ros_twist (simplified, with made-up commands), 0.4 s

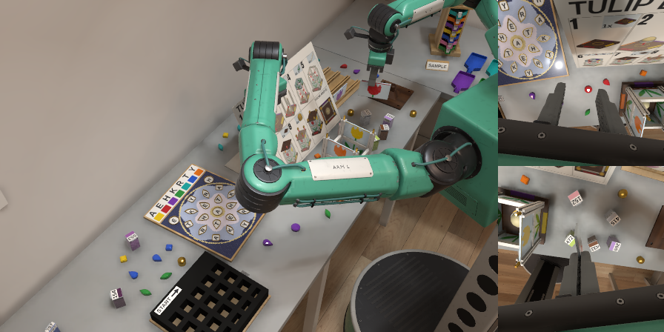R 470 14 246, 0 -1 -100, 63 -77 0, 2. L 503 396 262, -1 1 -100, 7 -100 -1, 40. Base. Camera -318 1025 1176, 56 -39 -73, -58 -82 -1

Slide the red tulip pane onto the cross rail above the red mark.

right_twist: {linear: {x: -0.146, y: 0.129, z: 0.025}, angular: {x: 0.00, y: 0.03, z: 1.36}}
right_gripper: {position: 0.000}
left_twist: {linear: {x: 0.000, y: 0.000, z: 0.000}, angular: {x: 0.00, y: 0.00, z: 0.00}}
left_gripper: {position: 0.040}
cmd_vel: {linear: {x: 0.000, y: 0.000}, angular: {z: 0.000}}
